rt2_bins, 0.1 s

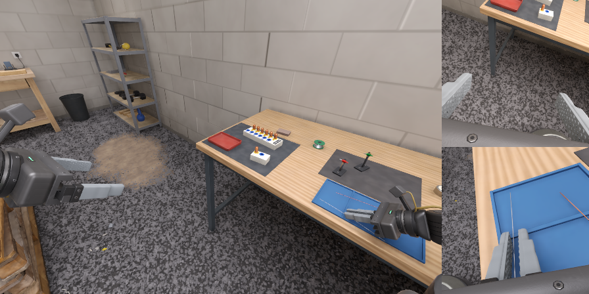R 323 -573 837, 77 25 -58, 31 -95 0, 10. L 472 95 1102, 45 -62 -64, -82 -57 -2, 110. Base. Camera 133 -33 1345, 78 -31 -54, -37 -93 0

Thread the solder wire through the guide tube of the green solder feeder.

0 128 128 128 128 128 128 254 128 128 128 128 128 128 0 128 128 128
